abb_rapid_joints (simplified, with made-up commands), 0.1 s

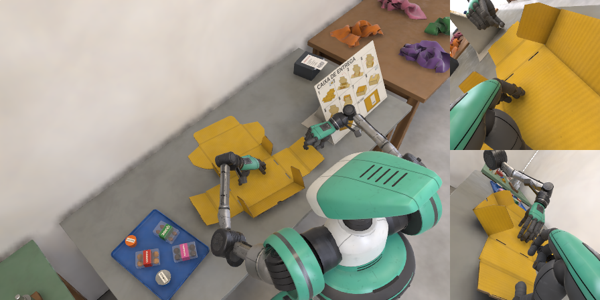R joints 43 43 -25 73 112 -85 -81, 520 -226 65, 2 45 -90, 6 89 45, 29, tips 16 17 107, 16 77 108, 7 44 75, -10 40 66, -22 39 59. L joints 53 19 -40 73 72 -79 -59, 552 46 15, 3 -2 -100, -3 100 -2, 96, tips 15 10 122, 21 -105 125, 7 -107 125, -13 -107 122, -28 -104 102. Torso joints 232. Base. Camera -263 486 1378, 58 -23 -78, -46 -89 -7
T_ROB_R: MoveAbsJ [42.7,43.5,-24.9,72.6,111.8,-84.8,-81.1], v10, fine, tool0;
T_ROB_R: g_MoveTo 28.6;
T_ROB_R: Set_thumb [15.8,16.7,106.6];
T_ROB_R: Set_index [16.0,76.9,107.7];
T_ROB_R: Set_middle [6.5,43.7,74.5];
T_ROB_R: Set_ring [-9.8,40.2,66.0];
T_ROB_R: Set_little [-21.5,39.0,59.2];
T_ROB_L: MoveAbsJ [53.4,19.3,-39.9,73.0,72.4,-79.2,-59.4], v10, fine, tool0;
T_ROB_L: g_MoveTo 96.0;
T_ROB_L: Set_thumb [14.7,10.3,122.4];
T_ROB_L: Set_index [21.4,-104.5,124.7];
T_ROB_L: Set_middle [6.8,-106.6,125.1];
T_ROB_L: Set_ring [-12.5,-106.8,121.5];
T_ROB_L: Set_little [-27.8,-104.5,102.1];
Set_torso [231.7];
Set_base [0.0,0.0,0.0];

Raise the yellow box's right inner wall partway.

T_ROB_R: MoveAbsJ [41.4,42.1,-23.7,66.7,113.3,-86.2,-87.2], v300, fine, tool0;
T_ROB_R: g_MoveTo 29.2;
T_ROB_R: Set_thumb [15.8,17.0,106.5];
T_ROB_R: Set_index [15.7,77.3,107.8];
T_ROB_R: Set_middle [6.5,43.7,74.7];
T_ROB_R: Set_ring [-9.8,40.2,66.1];
T_ROB_R: Set_little [-21.4,39.0,59.3];
T_ROB_L: MoveAbsJ [53.6,18.7,-41.3,70.9,70.9,-79.4,-59.3], v150, fine, tool0;
T_ROB_L: g_MoveTo 86.2;
T_ROB_L: Set_thumb [17.9,7.4,123.7];
T_ROB_L: Set_index [21.4,-106.4,124.6];
T_ROB_L: Set_middle [4.0,-96.6,128.2];
T_ROB_L: Set_ring [-12.6,-106.9,121.2];
T_ROB_L: Set_little [-27.7,-104.7,102.4];
